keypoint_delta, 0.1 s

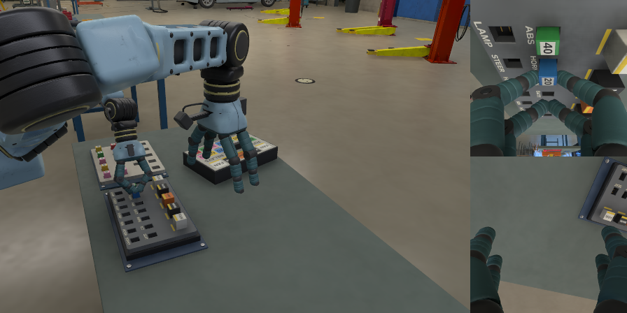R -19 325 589, 0 100 0, -68 0 73, 112, tips 19 -66 131, 19 66 131, -19 66 131, -19 -66 131. L -262 549 866, 20 89 -41, 90 0 43, 14, tips 18 14 130, 19 -16 130, -19 -6 127, -19 6 127. Base. Camera 599, 1 46 89, 100 -2 0

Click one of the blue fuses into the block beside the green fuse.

R500500500500500500500500500 L501508500488499494513499506t500469479i500545465m500535470r500465470 B500500500
